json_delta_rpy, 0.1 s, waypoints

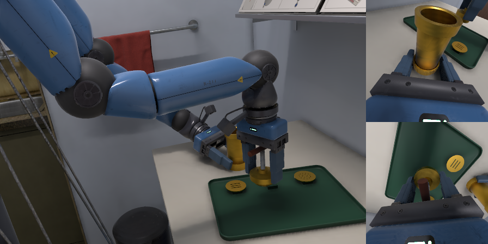R 543 -156 884, 0 0 -100, -47 88 0, 57. L 548 35 822, 48 -81 -34, -86 -51 0, 59. Base. Camera 290 -717 1245, 15 92 -35, 97 -21 -13

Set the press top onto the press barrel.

{"right": {"position": {"x": 1.4, "y": 35.4, "z": 23.0}, "rotation": {"roll": 0.0, "pitch": 0.3, "yaw": 32.3}, "grip": 0.49}, "left": {"position": {"x": -0.2, "y": 0.0, "z": 0.6}, "rotation": {"roll": 0.1, "pitch": -0.1, "yaw": 0.9}, "grip": 0.52}}
